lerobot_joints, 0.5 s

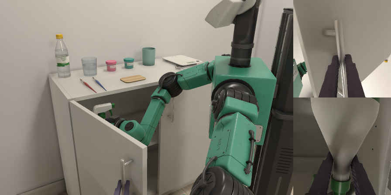R joints 69 13 -115 81 0 -99 125, 596 -94 220, 85 -50 -18, 50 86 0, 31. L joints 13 77 -64 77 2 85 39, 365 251 210, 17 -98 0, 98 17 0, 12. Torso joints 501. Camera 155 809 742, 22 -90 -38, -97 -24 0
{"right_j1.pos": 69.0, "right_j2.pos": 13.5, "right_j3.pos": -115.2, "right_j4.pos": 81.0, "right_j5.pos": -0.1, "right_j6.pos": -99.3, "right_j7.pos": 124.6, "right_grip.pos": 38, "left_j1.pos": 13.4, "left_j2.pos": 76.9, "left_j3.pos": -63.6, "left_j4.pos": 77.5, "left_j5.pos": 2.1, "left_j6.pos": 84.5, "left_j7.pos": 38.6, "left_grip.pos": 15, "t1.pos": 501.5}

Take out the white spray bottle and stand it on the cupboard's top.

{"right_j1.pos": 69.3, "right_j2.pos": 10.2, "right_j3.pos": -112.1, "right_j4.pos": 94.7, "right_j5.pos": -1.2, "right_j6.pos": -113.9, "right_j7.pos": 120.2, "right_grip.pos": 26, "left_j1.pos": 13.1, "left_j2.pos": 77.1, "left_j3.pos": -63.6, "left_j4.pos": 77.3, "left_j5.pos": 2.3, "left_j6.pos": 84.9, "left_j7.pos": 38.3, "left_grip.pos": 0, "t1.pos": 501.6}
